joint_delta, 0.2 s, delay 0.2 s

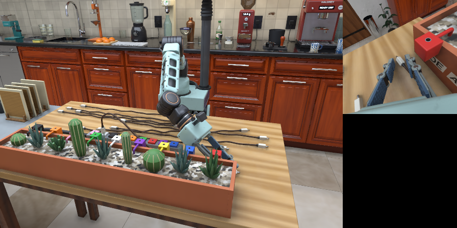R joints -11 56 3 62 63 49 83, 735 350 23, 27 77 -58, 94 -33 0, 33. Torso joints 185. Base. Camera 1403 370 508, -87 -26 -42, -28 96 -2

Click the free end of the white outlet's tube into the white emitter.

R500499500501501499499467 B500500500
